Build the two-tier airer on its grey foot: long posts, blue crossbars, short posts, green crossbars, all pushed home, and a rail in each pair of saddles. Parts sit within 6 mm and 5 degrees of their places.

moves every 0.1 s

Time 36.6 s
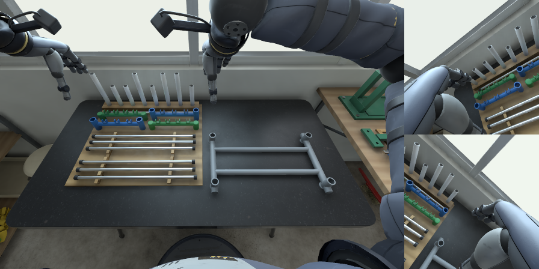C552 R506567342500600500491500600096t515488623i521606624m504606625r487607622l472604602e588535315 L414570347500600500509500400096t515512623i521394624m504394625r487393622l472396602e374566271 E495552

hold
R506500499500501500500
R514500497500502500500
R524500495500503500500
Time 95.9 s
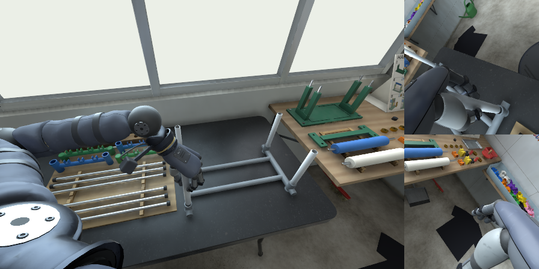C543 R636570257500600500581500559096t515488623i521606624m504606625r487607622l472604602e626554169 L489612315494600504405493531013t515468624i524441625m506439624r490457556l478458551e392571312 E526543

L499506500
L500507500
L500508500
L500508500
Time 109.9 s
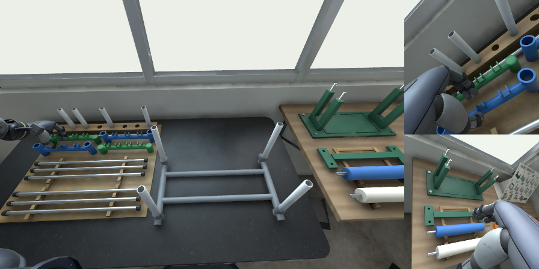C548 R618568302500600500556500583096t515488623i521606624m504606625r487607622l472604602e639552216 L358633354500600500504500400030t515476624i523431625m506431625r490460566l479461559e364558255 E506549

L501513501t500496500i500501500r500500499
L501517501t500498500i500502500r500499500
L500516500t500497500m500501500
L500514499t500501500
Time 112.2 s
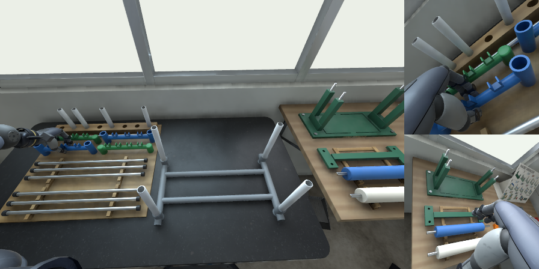C548 R618568302500600500556500583096t515488623i521606624m504606625r487607622l472604602e639552216 L358643354500600500504500400014t515467624i524438625m507438625r490460563l479461557e365563257 E506549

L500495500r500500497l501500498
L500489500l500500498
L500482500r500500497l500500498
L504474500500501500500
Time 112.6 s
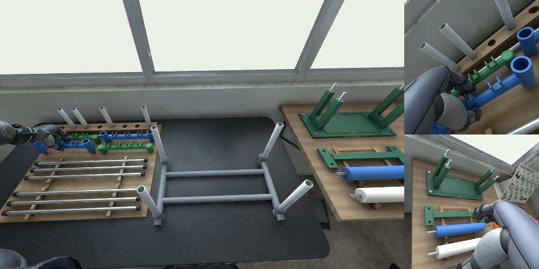C548 R618568302500600500556500583096t515488623i521606624m504606625r487607622l472604602e639552216 L359637354500600500504500400014t515467624i524438625m507438625r491460560l479460554e365561256 E506549

L511466502500505500500r500499497l500499498
L522463504499508500500
L536463506499510500500
L546466508500511500500r499499499l500499498
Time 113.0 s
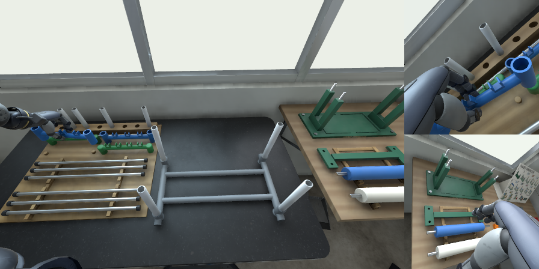C548 R618568302500600500556500583096t515488623i521606624m504606625r487607622l472604602e639552216 L371621356500600500491500400014t515467624i524438625m507438625r491459558l479459552e364557254 E506549

L551470509500512500500
L554475510500512500500
L556478510500512499500r500499499e504509517
L557481510500512499500
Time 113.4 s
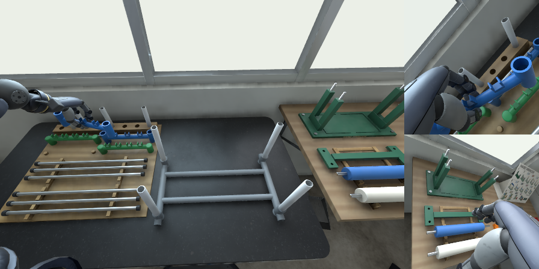C548 R618568302500600500556500583096t515488623i521606624m504606625r487607622l472604602e639552216 L394611360500600500473500404014t515467624i524438625m507438625r490458557l478458551e366560260 E506549

L558481511500511500500
L559484510500511500500
L558484510500512499500
L558485508500512499500
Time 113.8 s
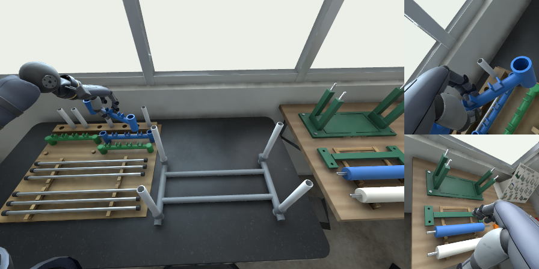C548 R618568302500600500556500583096t515488623i521606624m504606625r487607622l472604602e639552216 L420603365500600500457500410014t515467624i524438625m507438625r490458556l478458551e371567272 E506549

L559485506500511500500
L559485503500511500500e521507533
L559485501500512500500e523503533
L559484499500512500500
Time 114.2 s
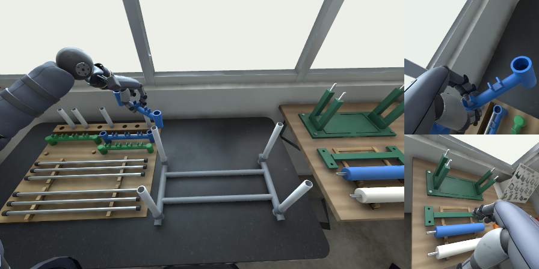C548 R618568302500600500556500583096t515488623i521606624m504606625r487607622l472604602e639552216 L443598366500600500443500418014t515467624i524438625m507438625r490458556l478458551e380570287 E506549

L558484496500512499500
L558485494500511499500
L558484491500511500500
L558484488500512500500
